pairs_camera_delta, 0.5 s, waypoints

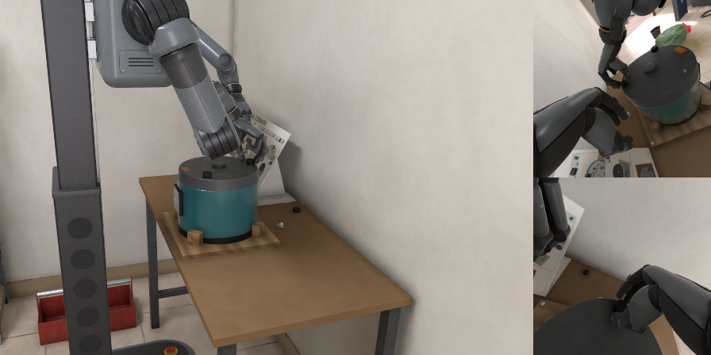R -53 -63 1532, -5 94 33, 100 2 8, 27, tips 16 26 123, 25 68 124, 6 70 125, -14 43 56. L -106 -153 1676, -5 94 32, -52 -30 80, 29, tips 17 -24 123, 26 -70 125, 6 -69 124, -13 -40 67. Base. Camera 682, 5 -94 -33

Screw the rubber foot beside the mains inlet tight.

R: position x=+0 y=+0 z=-1 rotation rx=+1.1 ry=-23.9 rz=-8.3 grip=+1 thumb thumb_x=+0 thumb_y=+0 thumb_z=+0 index index_x=+0 index_y=+0 index_z=+0 middle middle_x=+0 middle_y=-1 middle_z=+0 ring ring_x=+0 ring_y=-2 ring_z=+4 | L: position x=+0 y=+0 z=+0 grip=+1 thumb thumb_x=+0 thumb_y=+0 thumb_z=+0 index index_x=+0 index_y=+1 index_z=+0 middle middle_x=+0 middle_y=+0 middle_z=+0 ring ring_x=+0 ring_y=+0 ring_z=+0 | base forward=+0 left=+0 turn_left=+0.0
